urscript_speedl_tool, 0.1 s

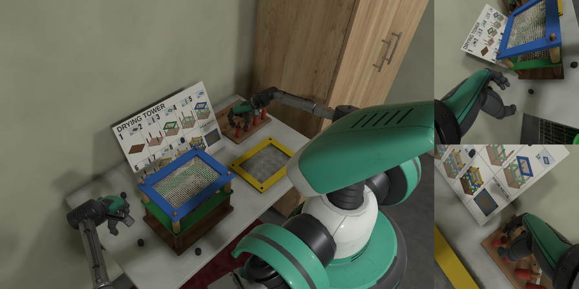R 112 1059 1157, -2 100 0, -92 -2 40, 35, tips 15 22 125, 24 72 126, 6 72 126, -10 40 66, -21 39 60. L -276 947 596, -1 100 0, -18 -1 -98, 46, tips 15 -16 124, 24 -77 125, 6 -77 125, -10 -40 65, -21 -39 59. Base. Camera 1139, 1 71 70, 100 -2 0

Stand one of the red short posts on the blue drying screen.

speedl(in_tool([0.001, 0.007, 0.084, 0.00, 0.00, 0.00]), a=5) # right
rq_move(161) # right
set_thumb([0.000, 0.000, 0.000]) # right
set_index([0.000, 0.000, 0.000]) # right
set_middle([0.000, 0.000, 0.000]) # right
set_ring([0.000, 0.000, 0.000]) # right
set_little([0.000, 0.000, 0.000]) # right
speedl(in_tool([0.000, 0.000, 0.000, 0.00, 0.00, 0.00]), a=5) # left
rq_move(132) # left
set_thumb([0.000, 0.000, 0.000]) # left
set_index([0.000, 0.000, 0.000]) # left
set_middle([0.000, 0.000, 0.000]) # left
set_ring([0.000, 0.000, 0.000]) # left
set_little([0.000, 0.000, 0.000]) # left
set_base([0.000, 0.000, 0.00])
